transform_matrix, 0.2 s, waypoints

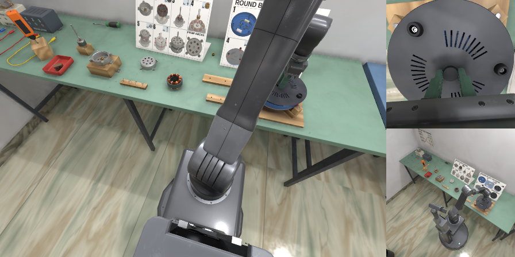R 514 -210 922, -1 1 -100, 100 -1 -1, 27. Base. Camera -103 17 1432, 50 13 -86, 26 -97 0
matrix: 0.007 1.000 -0.006 0.514 1.000 -0.007 0.005 -0.210 0.005 -0.006 -1.000 0.922; gripper: 0.027
base: 0.000 0.000 0.000

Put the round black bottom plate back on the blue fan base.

matrix: 0.007 1.000 -0.007 0.514 1.000 -0.007 0.005 -0.210 0.005 -0.007 -1.000 0.917; gripper: 0.000
